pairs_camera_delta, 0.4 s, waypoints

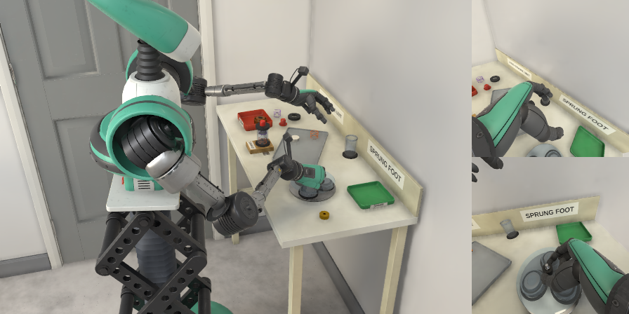R 261 69 1766, 11 27 96, 99 3 -13, 12, tips 17 28 124, 16 64 126, 7 45 63, -10 43 56, -22 42 51. L 303 -141 1745, 68 73 10, -38 47 -80, 70, tips 15 -6 124, 23 -91 126, 6 -91 125, -10 -40 66, -21 -39 60. Base. Camera 1020, -3 -86 -51

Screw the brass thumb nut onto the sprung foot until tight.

R: position x=+0 y=-11 z=-19 rotation rx=+0.2 ry=+0.7 rz=+0.2 grip=+9 thumb thumb_x=-1 thumb_y=-6 thumb_z=+0 index index_x=+0 index_y=+7 index_z=+0 middle middle_x=+0 middle_y=-1 middle_z=+7 ring ring_x=+0 ring_y=-2 ring_z=+6 little little_x=+1 little_y=-2 little_z=+5 | L: position x=+73 y=-19 z=-84 rotation rx=+4.3 ry=-1.9 rz=+9.9 grip=-21 thumb thumb_x=+0 thumb_y=-9 thumb_z=+0 index index_x=+1 index_y=+11 index_z=+0 middle middle_x=+0 middle_y=+12 middle_z=+0 ring ring_x=+0 ring_y=+0 ring_z=+0 little little_x=-1 little_y=+0 little_z=-1 | base forward=+0 left=+0 turn_left=+0.0
